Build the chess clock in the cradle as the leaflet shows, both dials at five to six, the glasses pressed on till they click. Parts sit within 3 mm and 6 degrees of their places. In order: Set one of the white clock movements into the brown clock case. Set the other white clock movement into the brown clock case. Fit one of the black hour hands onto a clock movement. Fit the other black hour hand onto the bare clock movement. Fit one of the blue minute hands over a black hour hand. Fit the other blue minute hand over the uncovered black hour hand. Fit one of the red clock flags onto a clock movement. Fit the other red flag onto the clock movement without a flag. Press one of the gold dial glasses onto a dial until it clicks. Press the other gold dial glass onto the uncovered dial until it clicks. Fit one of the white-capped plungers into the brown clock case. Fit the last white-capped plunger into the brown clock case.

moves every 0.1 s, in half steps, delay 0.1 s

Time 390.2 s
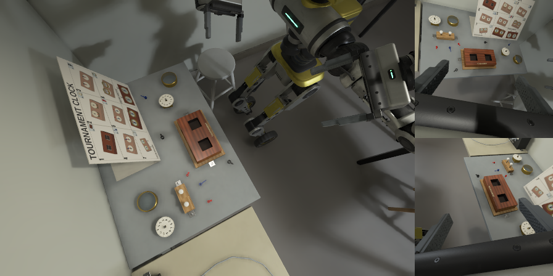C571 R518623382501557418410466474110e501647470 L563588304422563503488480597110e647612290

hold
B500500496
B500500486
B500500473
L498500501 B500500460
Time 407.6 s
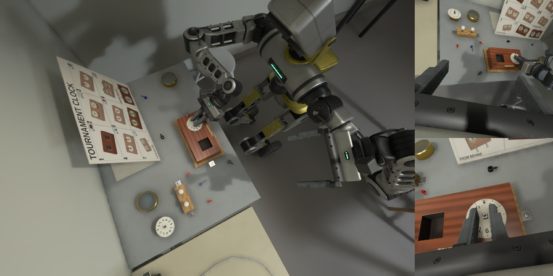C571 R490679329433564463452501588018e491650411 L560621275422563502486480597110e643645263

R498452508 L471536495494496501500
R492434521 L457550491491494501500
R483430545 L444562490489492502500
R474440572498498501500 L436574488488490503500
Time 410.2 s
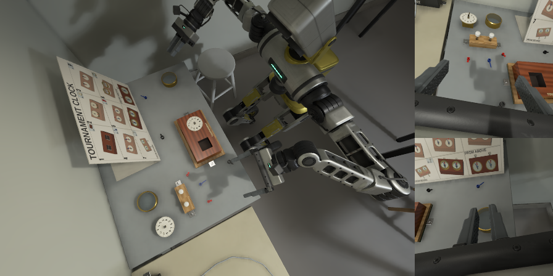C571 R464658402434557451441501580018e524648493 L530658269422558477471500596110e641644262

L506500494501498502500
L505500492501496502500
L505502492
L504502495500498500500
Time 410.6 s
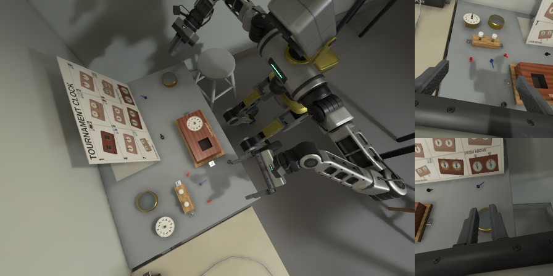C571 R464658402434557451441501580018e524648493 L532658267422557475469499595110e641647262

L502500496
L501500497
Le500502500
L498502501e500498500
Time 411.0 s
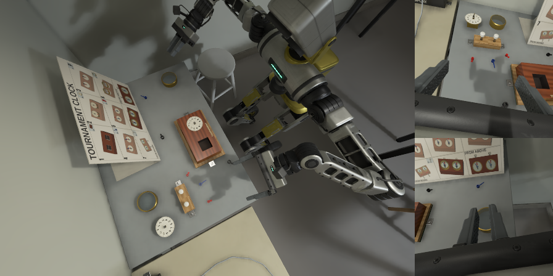C571 R464658402434557451441501580018e524648493 L532658266422557475469499595110e641648262

L498500504e498492501
L497500507502502499500
L495500508
L494500506500502500500
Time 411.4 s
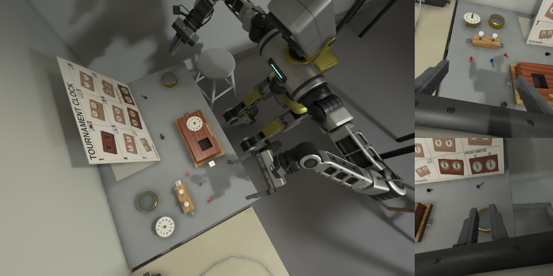C571 R464658402434557451441501580018e524648493 L531658268422558476470499595110e641646262

L494498506498504501500
L494498506e507460507
L496500505499502498500
L499496503
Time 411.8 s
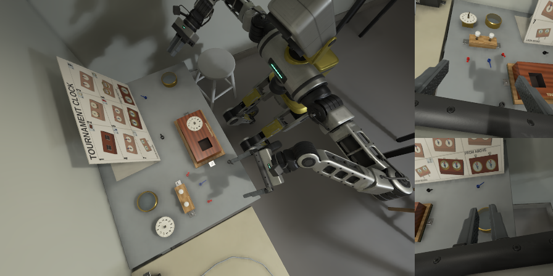C571 R464658402434557451441501580018e524648493 L530658269421557477472500596110e642640263

Le438652475
Re499500498 Le460612477
hold
hold
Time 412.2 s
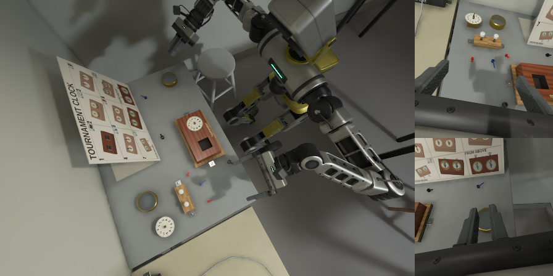C571 R464658401434557451441501580018e524648493 L531658267422557476470498595110e640650261

hold
L481502495
L467506481500498500500
L446508470500496500500
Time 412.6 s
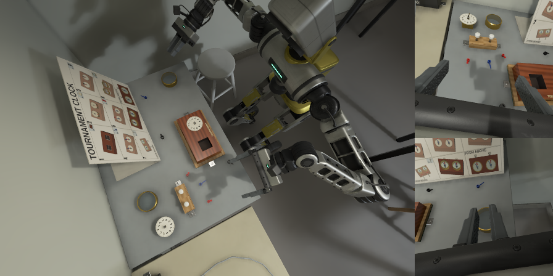C571 R464658402434557451441501580018e524648493 L526659267422558477472500596110e632656259

L431508460500496500460
L417510453500496500460
L408512446499494498460
L403512445497492499464
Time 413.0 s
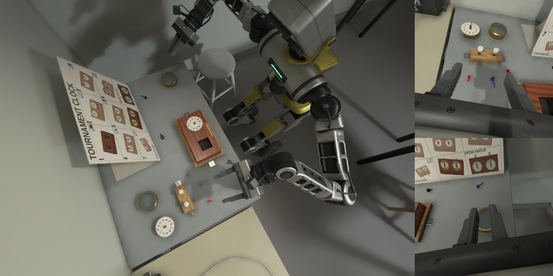C571 R464658402434557451441501580018e524648493 L509661257423558474468500595052e611666258

L403512445498492501500
L405514446500492500500
L404516444500492500500
L405518446498494501500
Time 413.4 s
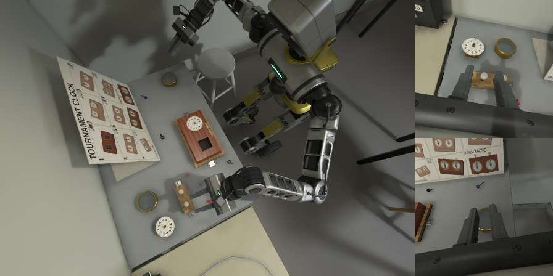C571 R464658402434557451441501580018e524648493 L488664245425559470463500593034e591668261

L411522447498494501500
L421526452498494501500
L434530461498494501500
L456530471
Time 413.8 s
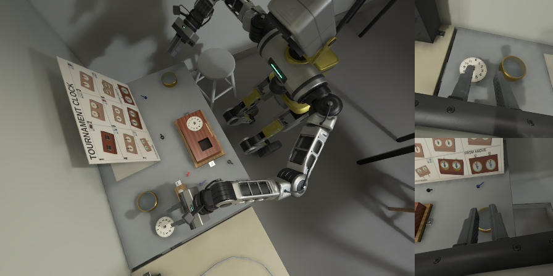C571 R464658402434557451441501580018e524648493 L470670236427559467460501592034e575666268

L474528481
L488516488
L497506495500498500500
hold
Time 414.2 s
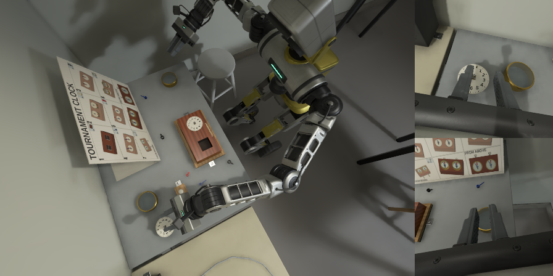C571 R464658402434557451441501580018e524648493 L467674233427559466459501591034e572666270

hold
L499516491
L498534482501498502500
L495542480
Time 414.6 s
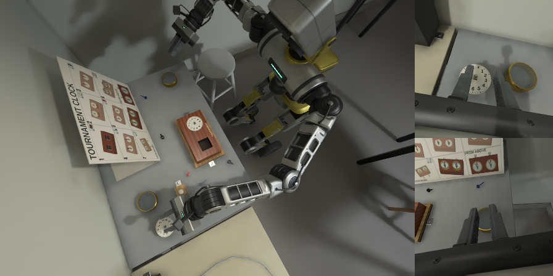C571 R464658402434557451441501580018e524648493 L467677231427559466458501591034e572667270

L492536484501498502500
L491526489
L493520493
L494512499
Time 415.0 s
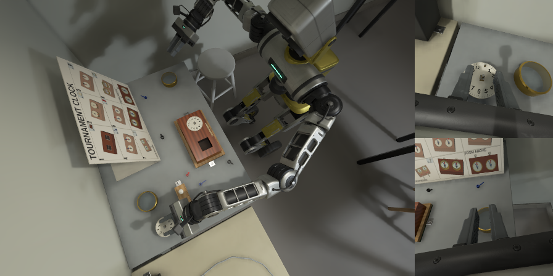C571 R464658402434557451441501580018e524648493 L465684228427559465457500590034e571669271

L497510499
L496506498
hold
L500500500
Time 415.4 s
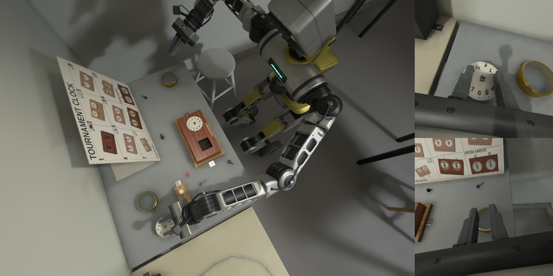C571 R464658402434557451441501580018e524648493 L464685228427559465457500590034e570669272

L500500500
L500502500500500500466
L500500500
hold
hold
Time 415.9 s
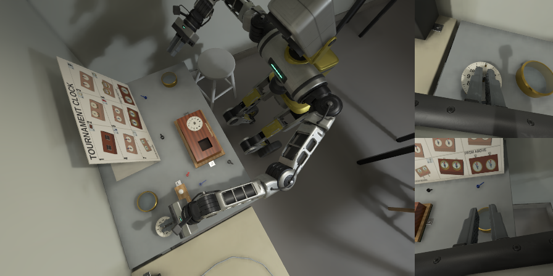C571 R464658402434557451441501580018e524648493 L464685228427559465457500591007e570669272

hold
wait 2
L500480500
L503456505
L510432524
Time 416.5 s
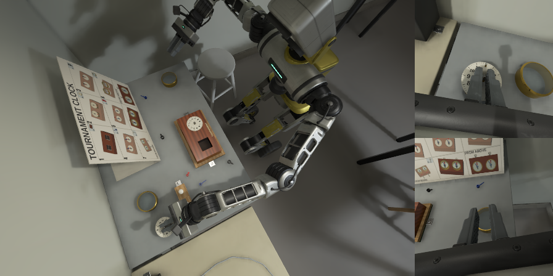C571 R464658401434557451441501580018e524648493 L464683228427559465457500590007e570668272

L520422544
L534430571
L545448592500498500500
L548466604
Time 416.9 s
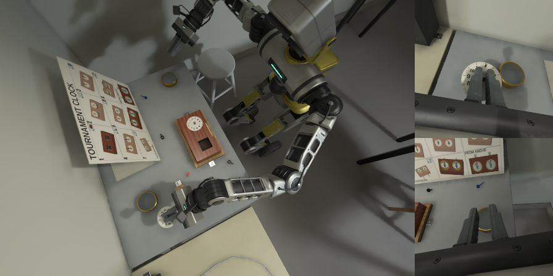C571 R464658402434557451441501580018e524648493 L471666243427558465457501590007e576666267

L549480611
L552490611
L552496611500498500500
L551502614502496499500
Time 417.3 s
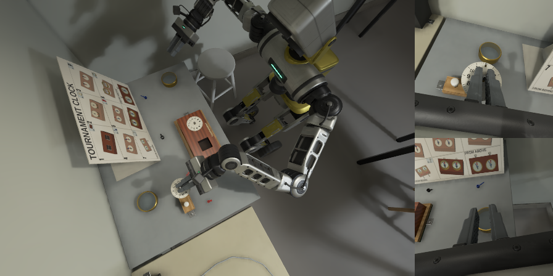C571 R464658402434557451441501580018e524648493 L482663267427558464456501590007e580669266

L551504614
L552506611500498500500
L552508611500496500500e478484506
L547512603e478456499
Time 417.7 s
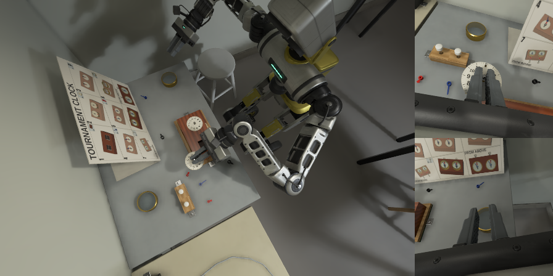C571 R464658402434557451441501580018e524648493 L494664291428558462453501589007e577670268

L540516588502498499500e480450498
L529522562502498499500e484462501
L518524541e488476503
L508516521e494490501
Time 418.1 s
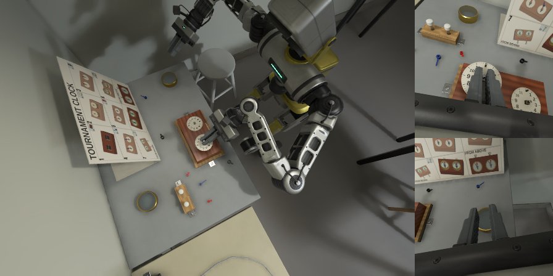C571 R464658402434557451441501580018e524649493 L500668305429558461452500588007e573661268

hold
hold
hold
L502508499
L502518499e509496495
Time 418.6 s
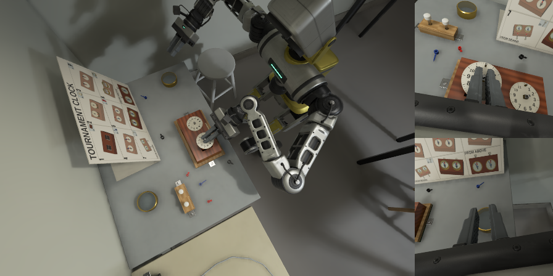C571 R464658402434557451441501580018e524649493 L501670306429558461452500588007e573661268

L502518499e507490496
L500510500e506488494
L501508502e504488495
L503508501e503488498
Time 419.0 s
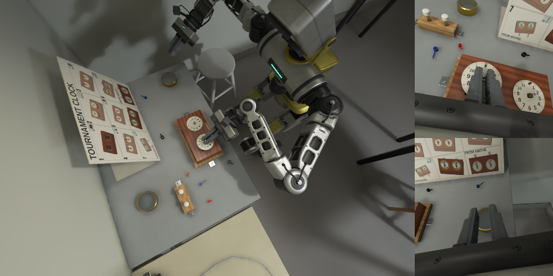C571 R464658402434557451441501580018e524649493 L501672306429558461452500588007e574660267

L503508501e503490498
L500510500e502492499
L500518500e503500498
L500518500
